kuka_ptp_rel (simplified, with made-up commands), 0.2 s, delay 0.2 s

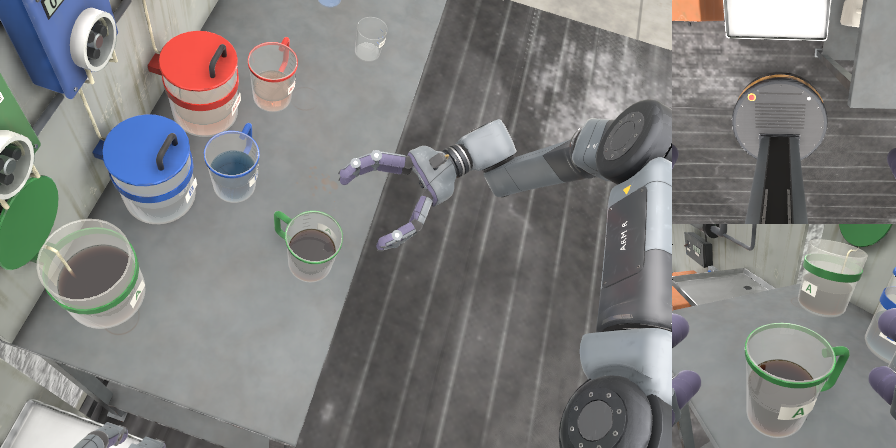R joints 24 94 -101 73 37 84 103, 387 -620 195, 68 70 -22, 73 -65 19, 126, tips 22 -73 176, 22 73 176, -22 72 176, -22 -72 176. L joints 96 30 -83 94 -84 100 -25, 535 -12 460, 0 0 -100, 0 -100 0, 151, tips 22 88 176, 22 -88 176, -22 -88 176, -22 88 176. Torso joints 852. Camera 368 -57 1173, 6 -46 -88, -95 -31 10

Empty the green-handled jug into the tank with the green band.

R: PTP_REL {A1 -1.17, A2 -1.00, A3 -1.21, A4 2.39, A5 6.43, A6 -0.11, A7 1.06}
